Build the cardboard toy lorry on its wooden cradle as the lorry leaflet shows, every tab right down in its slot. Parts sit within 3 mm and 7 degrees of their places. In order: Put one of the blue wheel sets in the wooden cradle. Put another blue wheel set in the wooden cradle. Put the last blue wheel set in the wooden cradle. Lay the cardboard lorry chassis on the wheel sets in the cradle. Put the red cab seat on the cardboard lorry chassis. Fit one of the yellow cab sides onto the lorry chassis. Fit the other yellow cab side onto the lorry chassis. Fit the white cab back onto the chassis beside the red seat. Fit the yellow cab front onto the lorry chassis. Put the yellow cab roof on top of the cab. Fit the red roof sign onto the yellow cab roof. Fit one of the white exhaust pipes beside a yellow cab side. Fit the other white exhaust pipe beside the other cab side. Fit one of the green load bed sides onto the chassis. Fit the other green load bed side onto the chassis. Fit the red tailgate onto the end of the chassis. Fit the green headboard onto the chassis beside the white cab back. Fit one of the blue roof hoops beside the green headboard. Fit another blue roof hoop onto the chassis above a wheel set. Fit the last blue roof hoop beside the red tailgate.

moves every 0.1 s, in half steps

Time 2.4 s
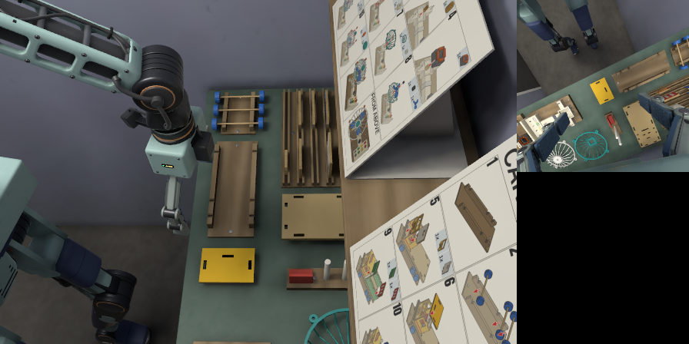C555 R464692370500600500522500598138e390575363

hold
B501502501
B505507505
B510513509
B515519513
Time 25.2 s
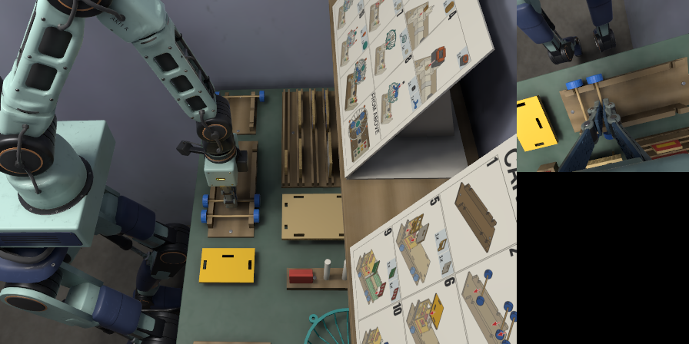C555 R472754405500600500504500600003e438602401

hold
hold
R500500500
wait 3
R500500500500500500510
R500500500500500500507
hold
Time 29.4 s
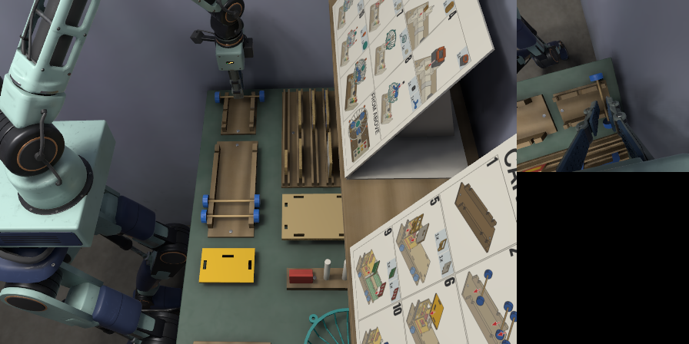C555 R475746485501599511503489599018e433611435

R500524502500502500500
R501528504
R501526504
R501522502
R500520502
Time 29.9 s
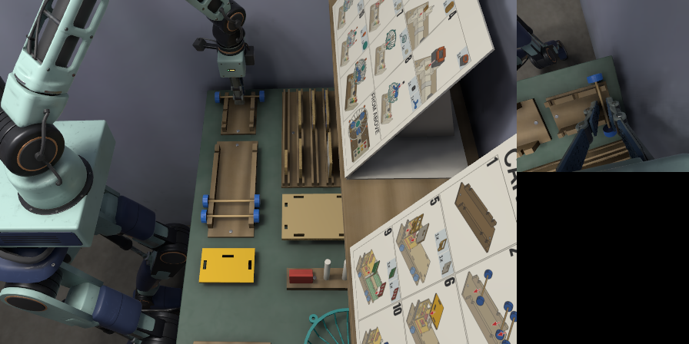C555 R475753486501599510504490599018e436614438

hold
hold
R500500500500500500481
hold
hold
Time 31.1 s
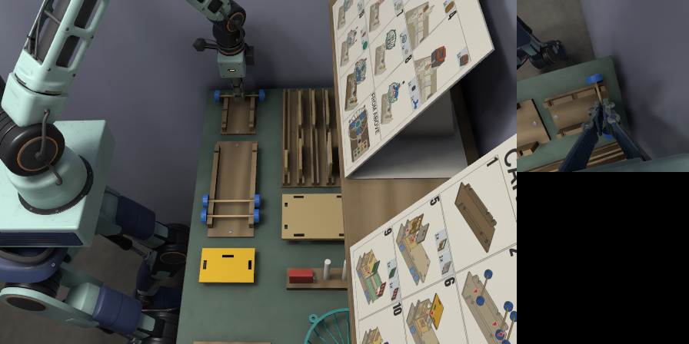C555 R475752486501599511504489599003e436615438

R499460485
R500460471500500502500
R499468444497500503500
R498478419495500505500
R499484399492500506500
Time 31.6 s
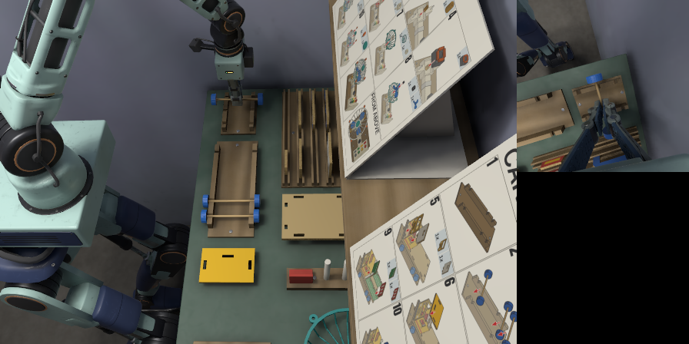C555 R474743472499600509505491600003e433607429

R497488388490498506500
R498492387490498506500
R498494393492500506500
R498498411493500504500
R497504434493500504500
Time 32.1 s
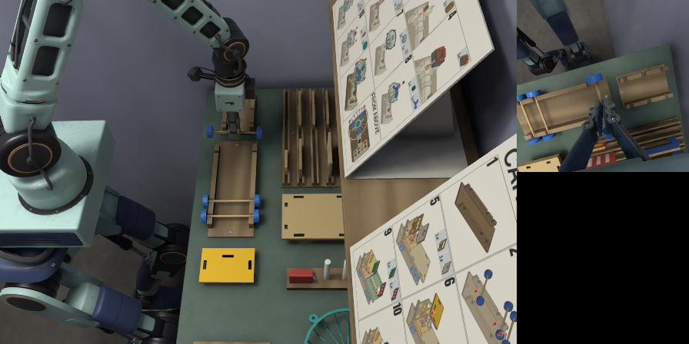C555 R474741444494600502504498600003e432601417

R499514461
R501526480
R501522494
R500512498
R500504500
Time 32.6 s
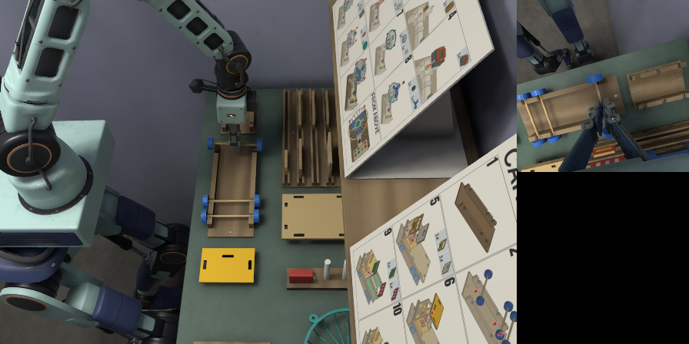C555 R474746440493600501504500600003e435603417

R500502500
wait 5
R500502500
R500506500
R500510500
R500510500
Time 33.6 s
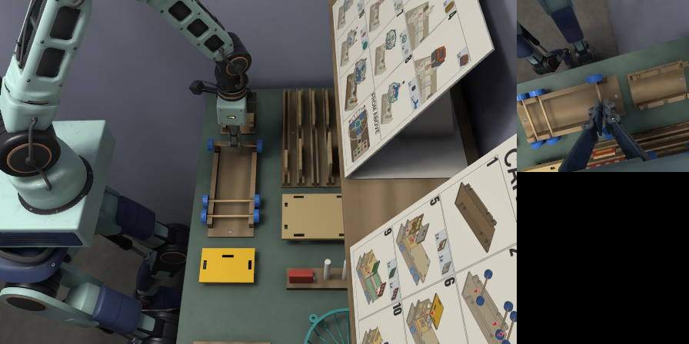C555 R474747440493600501504500600003e436604417

R498510500
R496510499
R496510499
R498508501
R498508501500500500500
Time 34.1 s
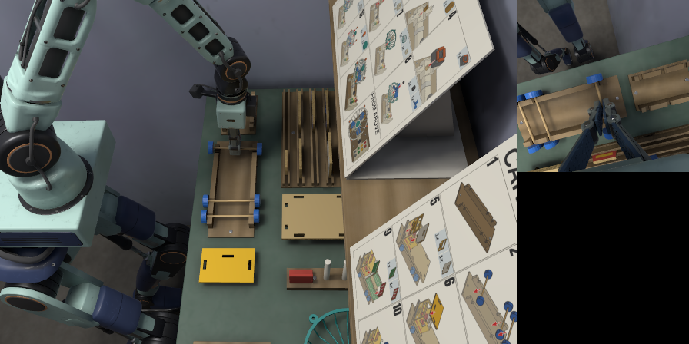C555 R473750440493600501504500600003e437605418

R498508500500500498500
R498506500
R498504500500500498500
R498506500499500496500
hold
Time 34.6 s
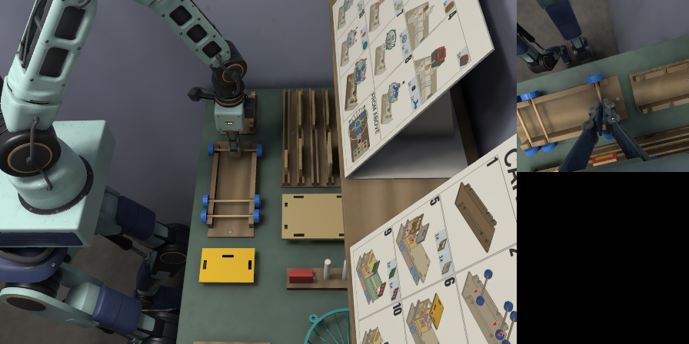C555 R473752440497600501504499600003e437605419

R500504500500500498500
R500504500500500498500
R500506500499500496500
hold
R500504500500500498500
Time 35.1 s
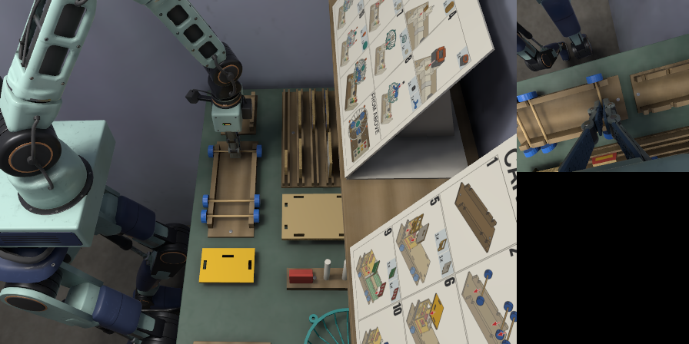C555 R473753440499600500504500600003e437605420

R500506500500500498500
R500506500500500498500
R500506500
R500504500
hold
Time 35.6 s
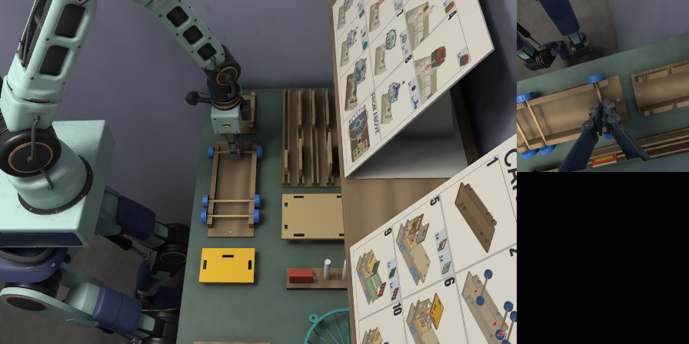C555 R473754440500600501504499600003e437606421

hold
R500500500
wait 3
R500500500500500500510
R500500500500500500507
hold
hold
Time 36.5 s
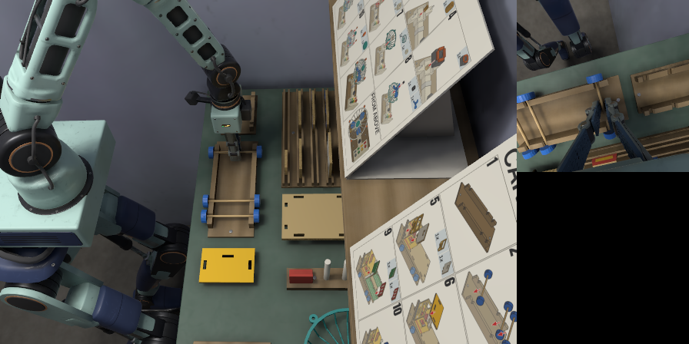C555 R473754440500600501504499600013e437606421

hold
hold
R500488500
R500474500
R502458499
R508454492500500498508
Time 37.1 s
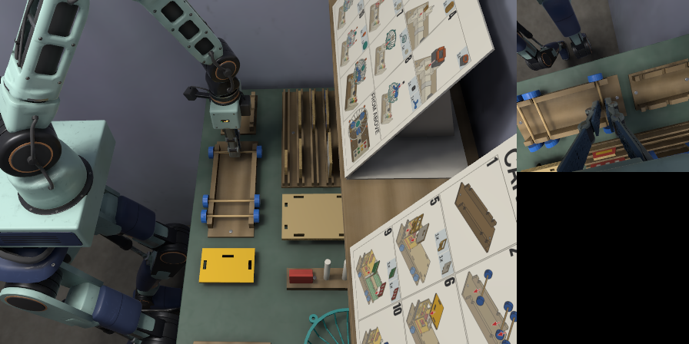C555 R473748440500600501504499600013e433603419

R529462474499500494500
R549474456500500492540
R570482438500500490540
R583486427499500487540
R586488421499500485540
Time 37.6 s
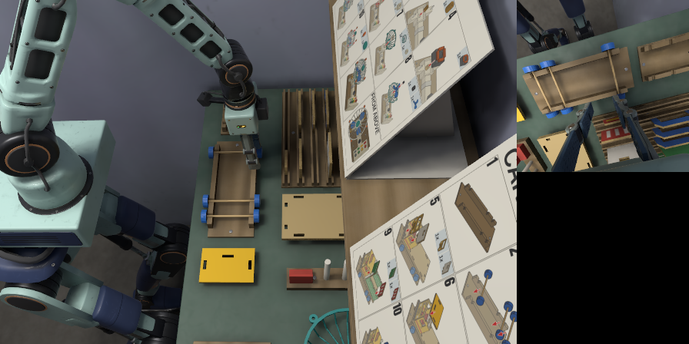C555 R488741427509600501504499600052e433600411

R588488420499500485540
R589490418499500485540
R590494420500500484540
R592500423498500483535
R589504426497500485500
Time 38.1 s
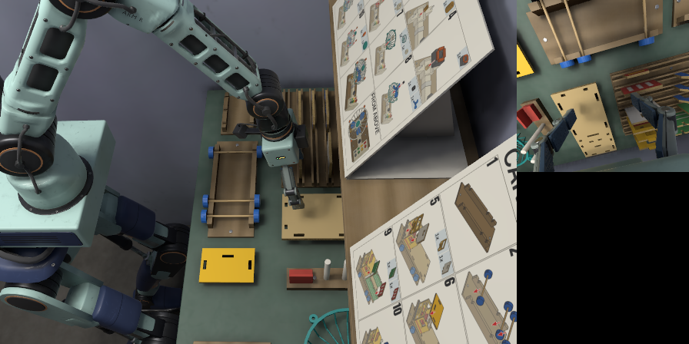C555 R512739405522597500504499600123e440603400

R586510430497500485500
R573514441499502487500
R552522463500502492500
R531528482499500494500
R516522493
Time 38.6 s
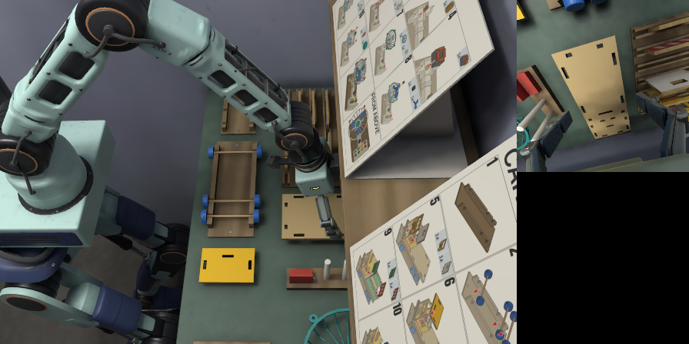C555 R529744392530595499504499600130e450611393

R506512499
R502504500
hold
R500500500
hold
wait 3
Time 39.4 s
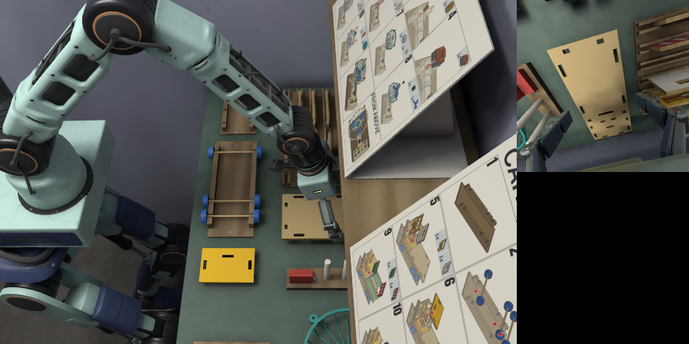C555 R530746391531595499504500600130e451612393

R504512499
R509524498
R511528498
R510526500
R508522500
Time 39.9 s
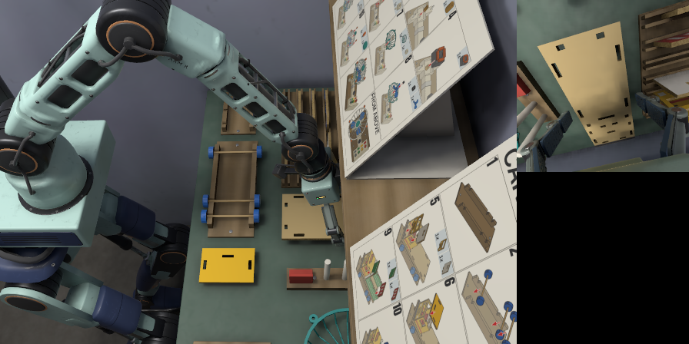C555 R532751391531595499504500600130e455616392

R506518499
R504510499
hold
hold
R500500500500500500473
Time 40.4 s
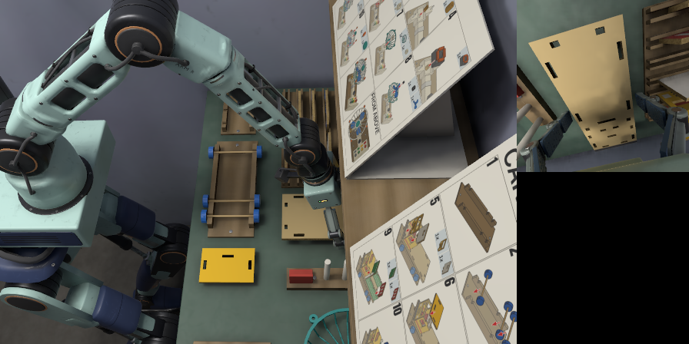C555 R533754391531595499504500600130e457618392

hold
hold
hold
hold
hold
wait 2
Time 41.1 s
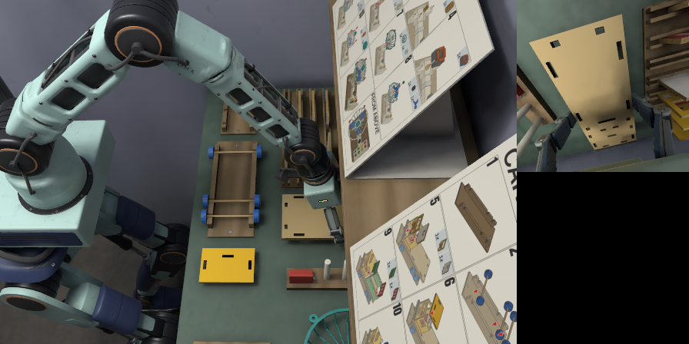C555 R533753391531595499504500600110e457618392

R498486500500500502490
R496470501500496502500
R482452500500488500500
R462446497500476502500
R431444494501460502500
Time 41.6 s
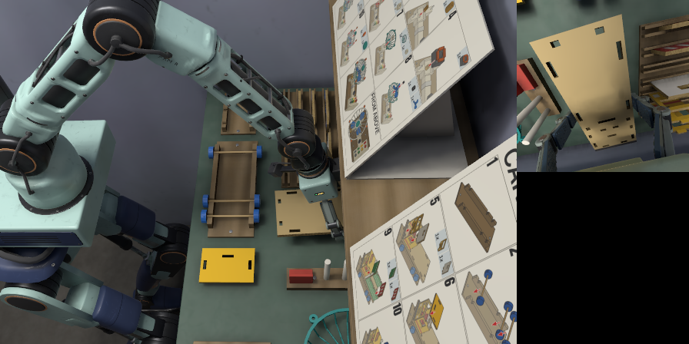C555 R528745391531595501494500600109e450611389

R410450498501446504500
R398458505501436504500
R399468518501434506500
R406480534501432506500
R411492547499432504500
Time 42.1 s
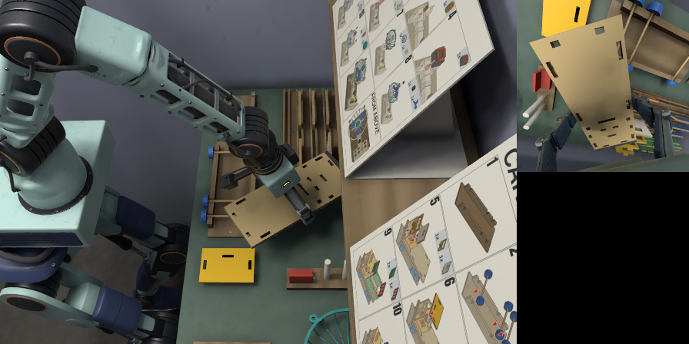C555 R503734394522596516442500581109e431600373

R417500557500432502500
R418504561501432502500
R420510562504432501500
R422514560506434499500
R430516554506442499500
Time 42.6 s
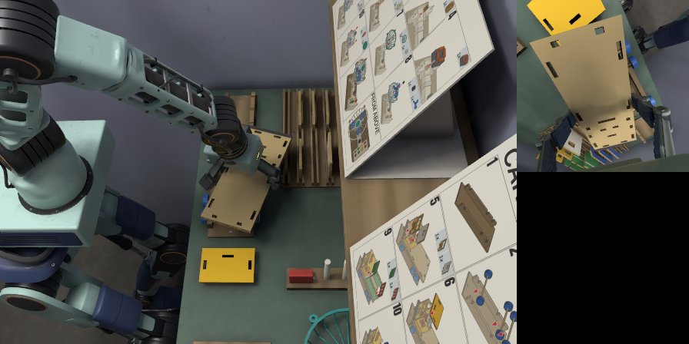C555 R481736410509596527405500530109e427600366

R444520545504454499500
R462528530504470501500
R482532514502484500500
R493522504502492500500
R497512503
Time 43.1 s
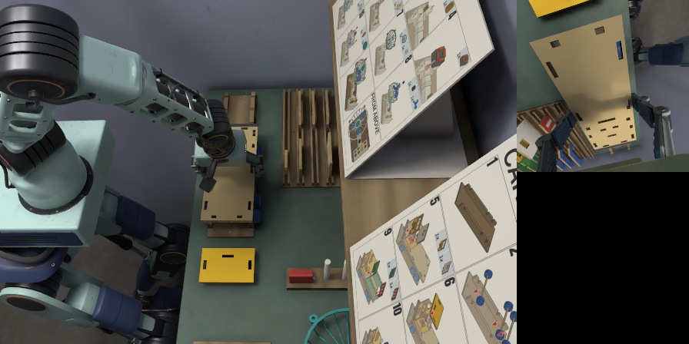C555 R472743417501595531400500505109e433604363

hold
hold
hold
R498500500
hold
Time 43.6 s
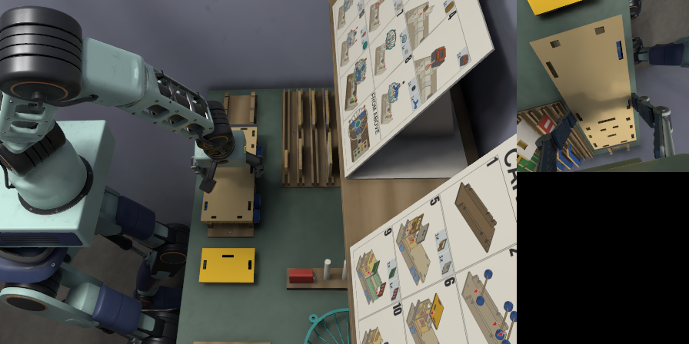C555 R472743417501595531400500504109e433604363

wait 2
R500502500
R500506500
R500508500
R500510500
R498510500499500498500
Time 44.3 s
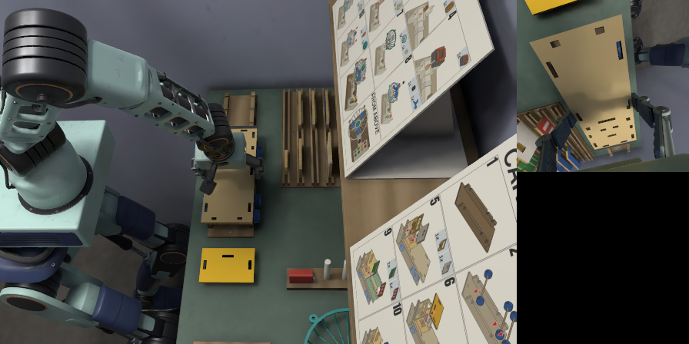C555 R472745417501595531400500504109e435605363

R500510500
R500508500
R500508500
R500510500
R500510500
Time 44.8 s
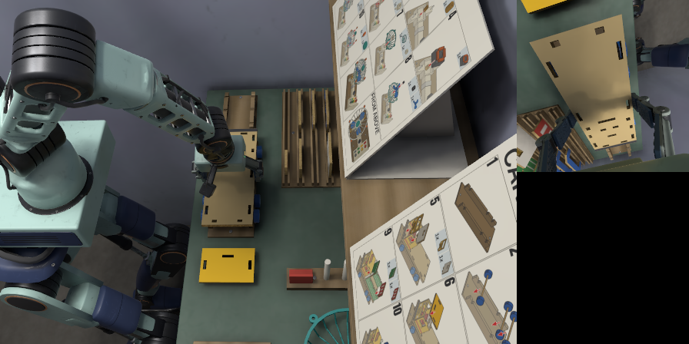C555 R472748417502595531400501504109e437606364

R500508500
R500508500
R500508500
R500506500
hold
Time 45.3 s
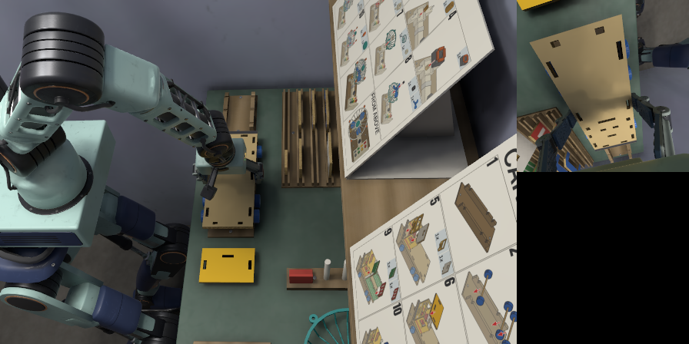C555 R472750417502595531400501504109e439608364

hold
R500502500500500500515
hold
hold
R500500500
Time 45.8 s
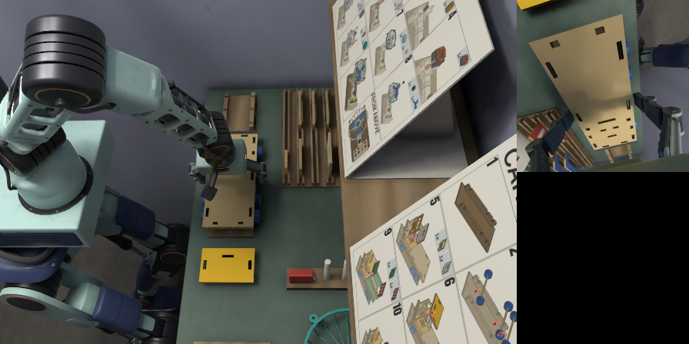C555 R472750417502595531400501504124e439608364

hold
hold
R499486496
R500472492
R500460484498504501500
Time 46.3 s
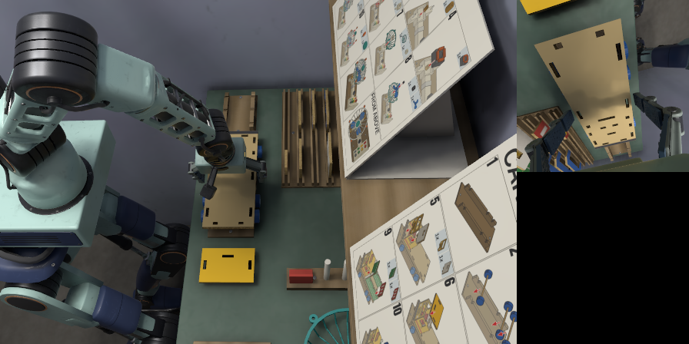C555 R472747416502595531400501504124e436606363

R503458478497508503495
R517464463496520507500
R533476446495534511464
R544486432492548515500
R549490421489556514460
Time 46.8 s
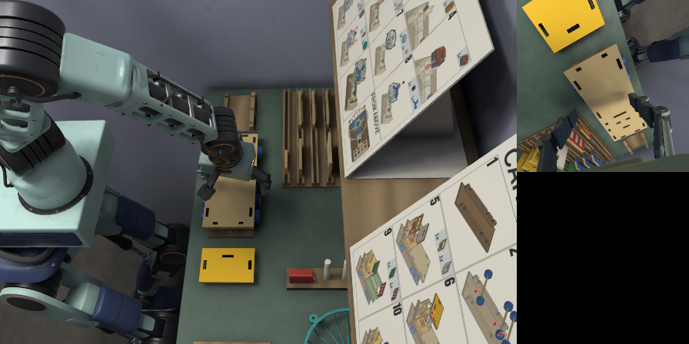C555 R478739404502597526405494529102e429602363

R552492420489560514460
R552492420489562514460
R552494418487562513460
R552494420485562511460
R552496420486562509474
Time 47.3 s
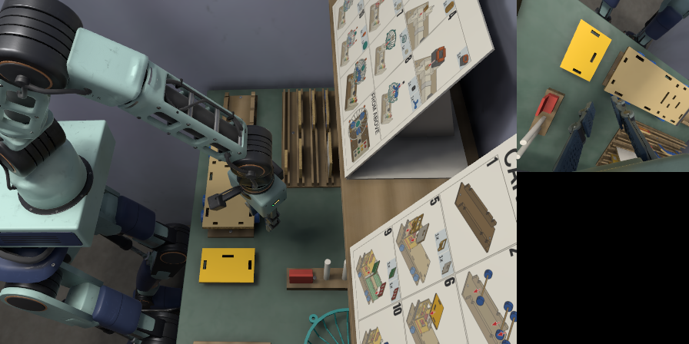C555 R492737382501599515438489578031e433603367

R552496420486562507500
R553498420487562505500
R551498422487560503500
R545500430487552501500
R535506445490540500500
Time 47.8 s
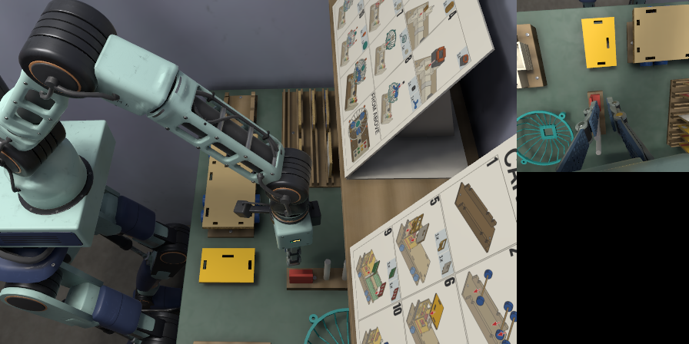C555 R505736361500600503490497599019e441607369

R523516464494526501500
R510526482496514501500
R503522495498506500500
R502510499499504498500
R500504498
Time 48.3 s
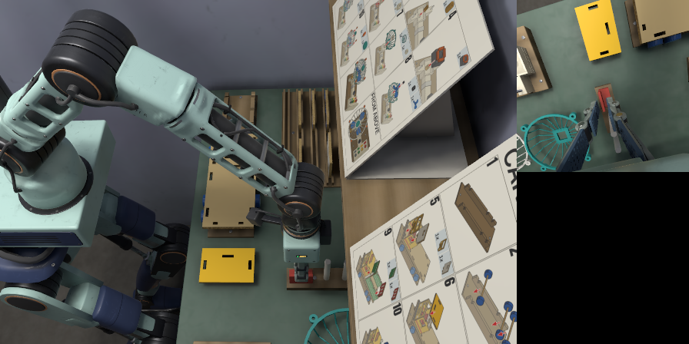C555 R509741356500600500504500600019e445611369

hold
hold
hold
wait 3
R500510498
R499522498
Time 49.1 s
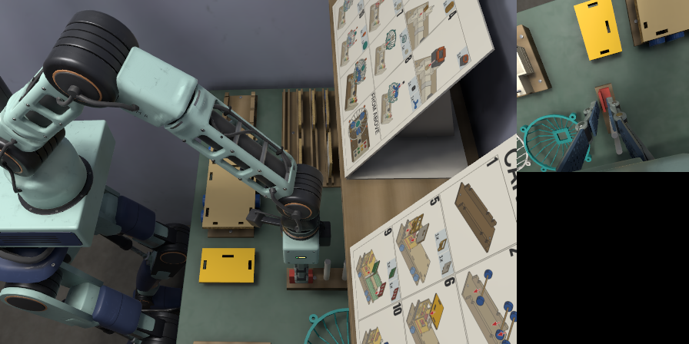C555 R509742355501600500504500600019e446612368

R499528498
R500524500
R500522500
R500518500
R500510500
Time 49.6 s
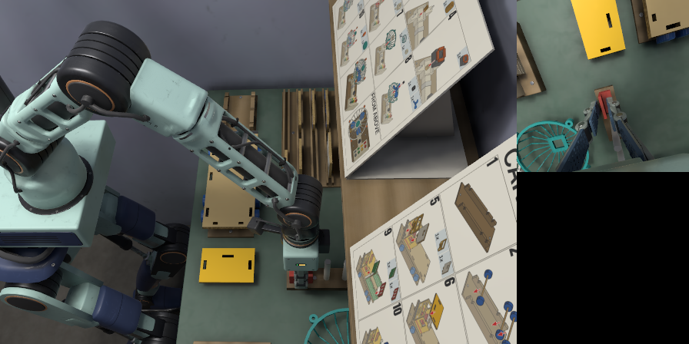C555 R509748355500600500504500600019e448615367

hold
R500500500
R500500500500500500481
hold
hold
hold
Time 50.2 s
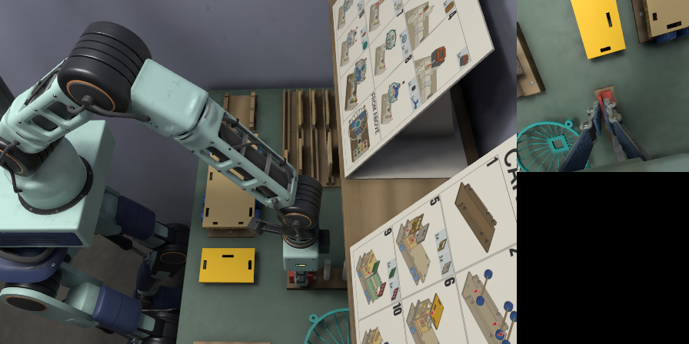C555 R509749355501600500504500600005e449615367

hold
hold
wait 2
R500484498
R500468500
R495460511
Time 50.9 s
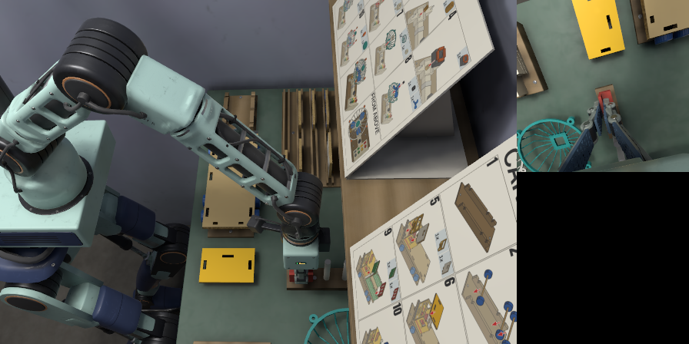C555 R509745355501600500504500600005e447613368

R487462528
R477468556
R465476580
R457482595
R454482602
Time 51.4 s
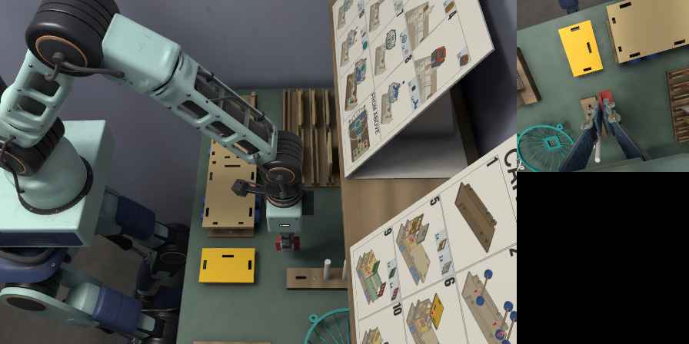C555 R501737372501600500504500600005e440604378

R453482604
R453484604
R453486606
R451488606
R451488606
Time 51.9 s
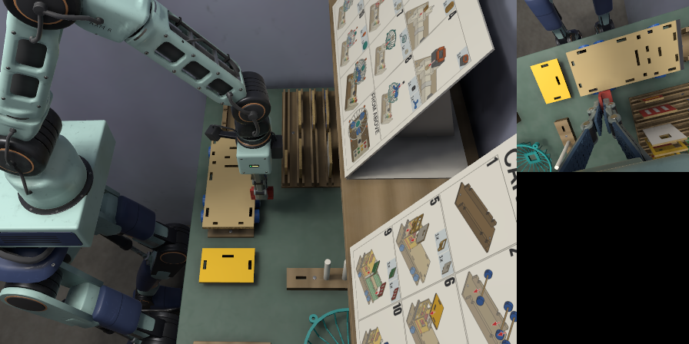C555 R489733401501600500504500600005e431597391

R453490604
R453492604
R453492604
R458494591
R466500574
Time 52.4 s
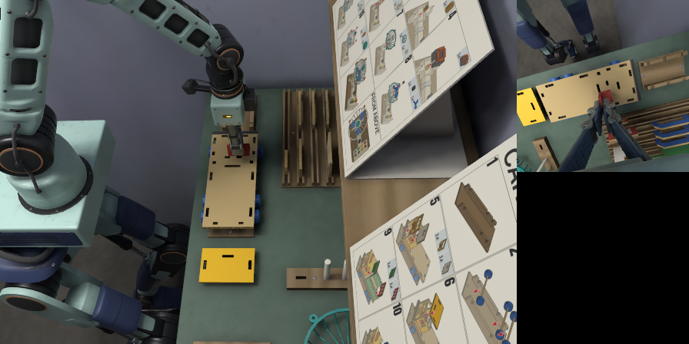C555 R476731428501600499504501600005e424594402

R479514548
R490524526
R496520509e518508500
R497510503
R500504500
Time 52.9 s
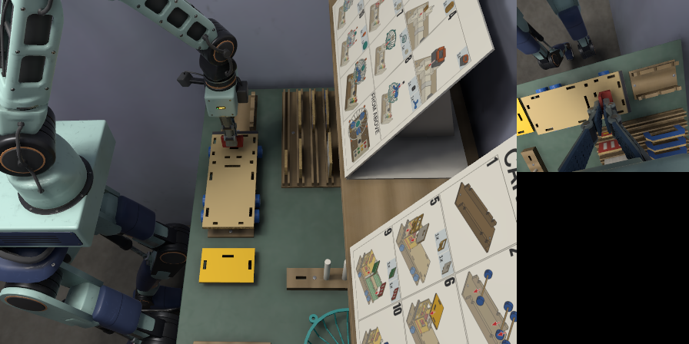C555 R473735435500600500504500600005e427596405

hold
hold
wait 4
R500502500
R498506501
R498510501
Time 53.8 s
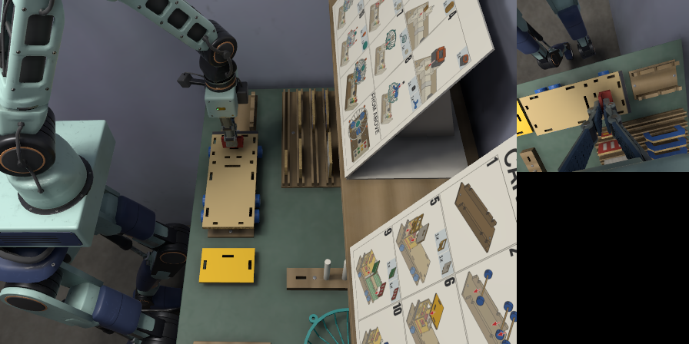C555 R473736436500600500504500600005e428596405

R498512500
R500512500
R500510500
R502510500
R500508500
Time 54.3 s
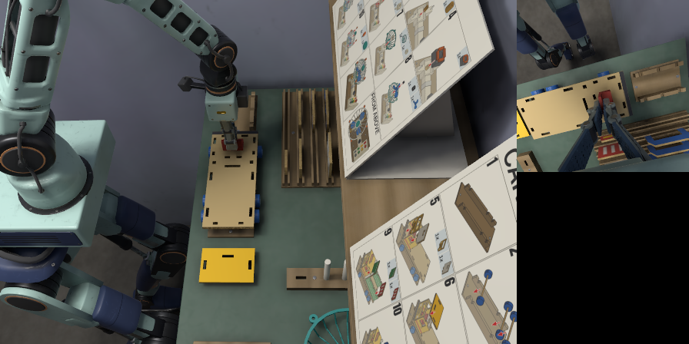C555 R473739436501600500504500600005e430597406

R500508500
R500508500
hold
hold
R500502500500500500510
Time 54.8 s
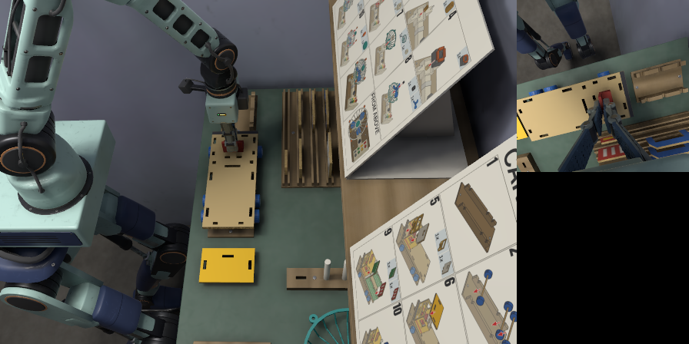C555 R473740436501600500504500600005e431598406

R500502500500500500507
hold
hold
hold
hold
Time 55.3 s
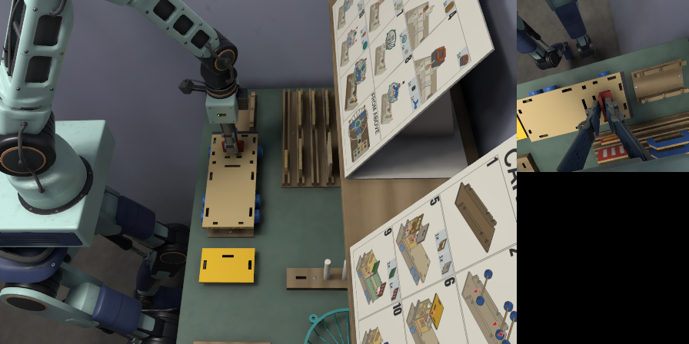C555 R473740436500600500504500600013e431598406

R500486500
R500470500
R500460498502496499500
R507458496506492499500
R521468490513484499500
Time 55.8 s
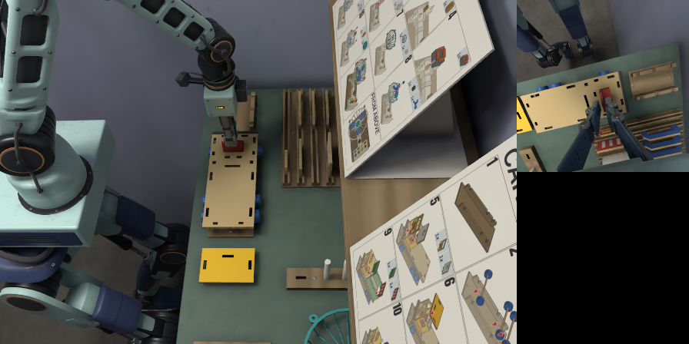C555 R473732435501600502501498600013e425595403

R539482484521476499500
R555494476530468495500
R564500470535460490500
R567504468538456486500
R571504469541454483500
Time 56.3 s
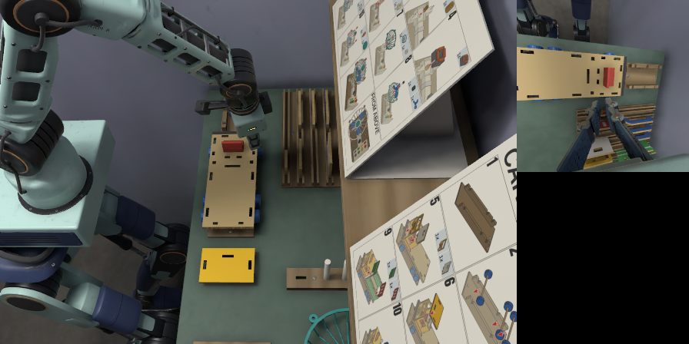C555 R488730429503595530469473591013e432598383

R571504469540456478500
R573502468541458473500
R573504470540458470500
R571506469538460468500
R572510472539464464500
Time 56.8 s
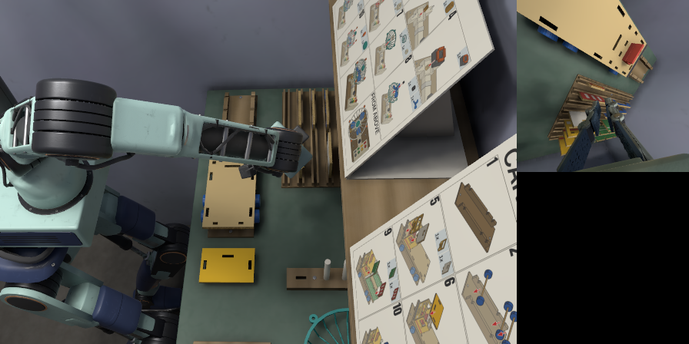C555 R507731420505577563429458557013e442621346

R572510474540468462500
R573512476540470460500
R577514477538470460500
R587512481537472455500
R591506486533476454500
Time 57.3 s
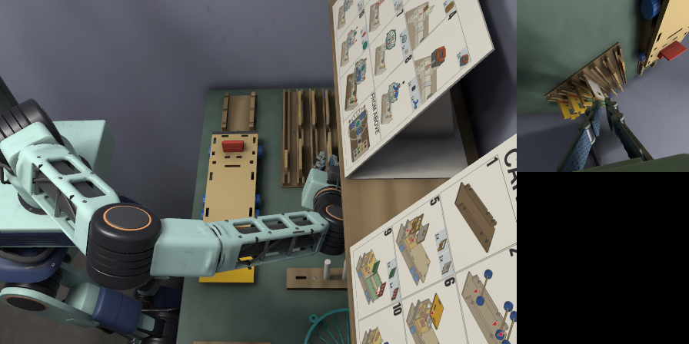C555 R528734413506547588405476519013e449662328

R586502493526480461500
R576498501519484470500
R553506512511490478500
R528514519505496487500
R510510517
